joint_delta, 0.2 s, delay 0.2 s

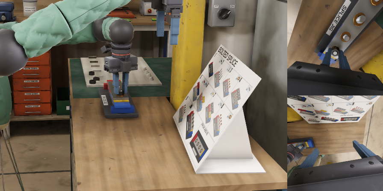R joints 162 73 -134 87 -73 116 -169, 604 -712 332, 0 0 -100, 0 -100 0, 110. L joints 97 -11 -80 88 -84 99 -155, 549 -398 81, 0 0 -100, 96 26 0, 23. Torso joints 479. Camera 164 -1978 581, 27 91 -30, 96 -28 3

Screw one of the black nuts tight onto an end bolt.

L500500500500501501500510
